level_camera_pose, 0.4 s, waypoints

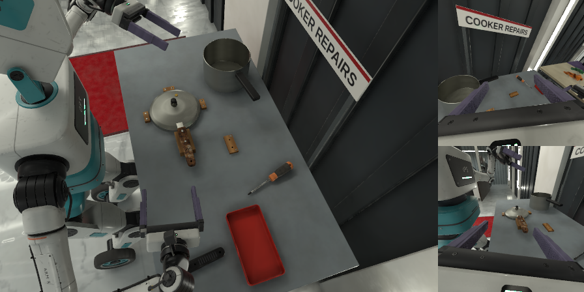R -124 789 308, -19 30 94, 98 15 15, 128. L -138 611 752, 87 37 -31, -17 -38 -91, 128. Base. Camera 971, 2 86 51, 100 -2 0
R469697327481530594598515515128 L466653438587537469483462409128 B500500500

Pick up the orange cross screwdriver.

R469697327482530594598515515128 L465653438587537469483463409128 B550501527
